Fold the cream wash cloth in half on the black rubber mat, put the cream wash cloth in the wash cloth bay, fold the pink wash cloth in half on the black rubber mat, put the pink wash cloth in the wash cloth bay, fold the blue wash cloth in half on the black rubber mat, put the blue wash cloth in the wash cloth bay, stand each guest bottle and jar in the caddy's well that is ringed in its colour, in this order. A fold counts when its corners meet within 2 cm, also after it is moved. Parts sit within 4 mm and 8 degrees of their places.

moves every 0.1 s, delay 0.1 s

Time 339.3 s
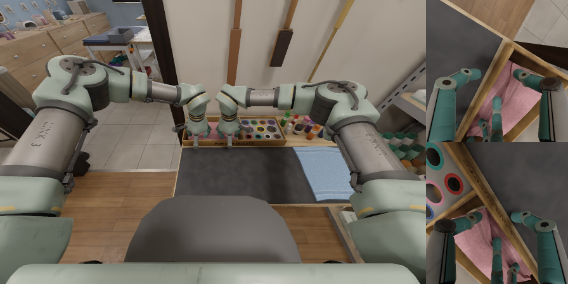C548 R521621365510599513412515454060t500462647i533519647m467519647e576547325 L483620365492599515415486551065t500541647i535480647m465479647e430534324 E500549

R502482499 L498482499
R502484499 L498485499
R502487499500499500500 L498488499499501500500
R502488500500497500500 L498489500499503500500
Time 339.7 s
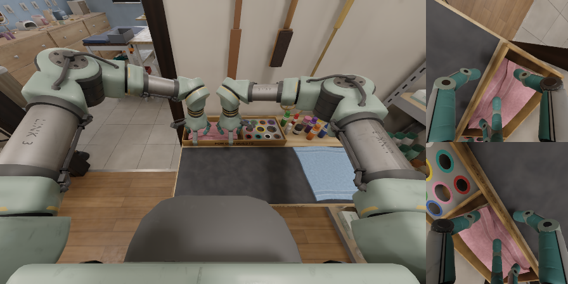C548 R521616365509599513412514454067t500458647i536521647m464521647e576544324 L482616365492599515416486552067t500541647i536479647m464479647e429531324 E500549

R502490500499494500500 L498489500499505500500
R502490500499492500500 L498490501499507500500
R502491501498490500500 L498491501498510500500
R502491501498487500500 L498491502498512500500
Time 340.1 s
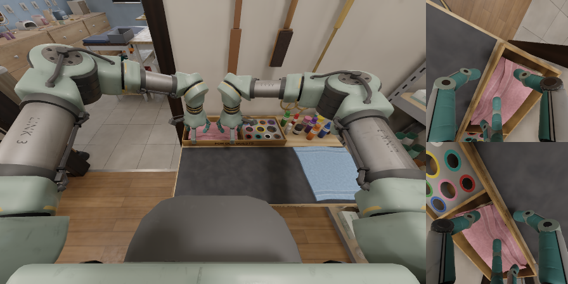C548 R522613366508599513416514447067t500458647i536521647m464521647e577542324 L482613365493599514419487557067t500541647i536479647m464479647e429530323 E500549

R503491502498485500500 L498491502498514500500
R503491502498483500500 L498492502498516500500
R503492503497481501500 L499492503497518500500
R502493503497479501500 L499493503497519500500
